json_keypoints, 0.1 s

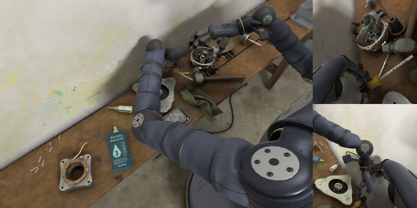R 466 -101 206, 17 47 -87, 66 60 45, 96, tips 15 -12 123, 21 106 124, 4 106 125, -13 107 122, -28 104 102. L 591 -57 54, 7 -1 -100, -19 98 -2, 15, tips 15 -30 124, 24 -59 125, 6 -61 126, -10 -43 57, -22 -42 51. Base. Camera 137 405 783, 41 -33 -85, -66 -75 -3
{"right": {"points": [446.2, -157.9, 309.7, 428.0, -136.1, 179.5, 504.5, -66.6, 232.1], "thumb": [15.0, -12.0, 123.1], "index": [21.1, 105.7, 124.2], "middle": [4.0, 106.2, 125.3], "ring": [-12.5, 106.7, 121.6], "little": [-28.1, 104.4, 102.2]}, "left": {"points": [582.7, -56.1, 174.1, 588.2, -39.6, 54.1, 594.7, -73.7, 54.8], "thumb": [14.6, -30.3, 124.3], "index": [24.1, -59.5, 125.4], "middle": [6.3, -60.6, 126.2], "ring": [-9.8, -42.7, 56.5], "little": [-21.9, -42.1, 51.3]}, "base": [0.0, 0.0, 0.000]}

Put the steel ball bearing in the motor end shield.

{"right": {"points": [445.9, -157.5, 309.9, 427.7, -135.8, 179.7, 504.2, -66.2, 232.3]}, "left": {"points": [582.0, -54.9, 162.9, 589.3, -46.0, 43.1, 593.0, -65.7, 43.5], "thumb": [15.4, -44.2, 120.3], "index": [22.9, -52.7, 123.4], "middle": [6.4, -54.3, 123.2], "ring": [-9.9, -42.8, 56.2], "little": [-21.3, -41.3, 51.8]}}
